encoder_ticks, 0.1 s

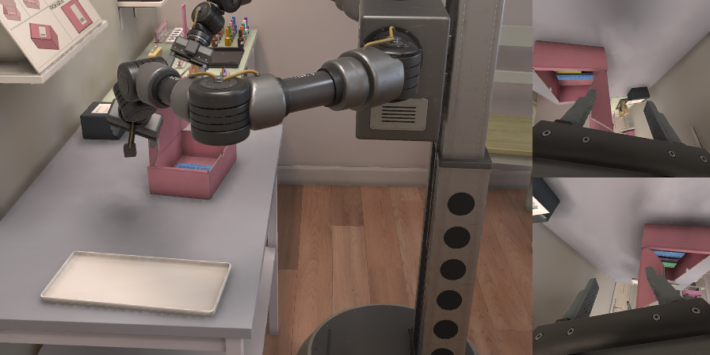R joints 99 51 -105 98 -35 17 52, 614 -215 186, 30 66 -69, -94 7 -34, 76. L joints 91 45 -91 95 -44 13 50, 626 163 186, 27 -68 -69, 94 3 34, 76. Torso joints 677. Base. Camera 149 1578 798, 11 -89 -44, -99 -12 -2
3178,2627,848,3168,1647,2237,2643,76,3079,2555,1013,3124,1546,2200,2612,76,677,0,0,2048

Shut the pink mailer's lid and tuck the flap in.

3178,2632,850,3181,1647,2224,2652,76,3080,2551,1012,3117,1545,2207,2605,76,677,0,0,2048
